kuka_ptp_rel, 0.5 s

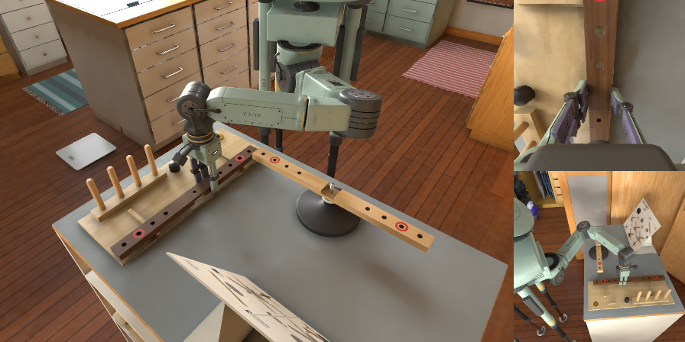R joints -38 101 80 118 76 94 -57, 612 -163 35, 0 0 -100, 41 91 0, 36. Torso joints 577. Base. Camera 1224 162 685, -71 -22 -67, -27 96 -2

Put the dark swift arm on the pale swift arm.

PTP_REL {A1 -0.15, A2 1.90, A3 -2.85, A4 -1.34, A5 -2.92, A6 1.88, A7 0.65}
GRIP(26.7)
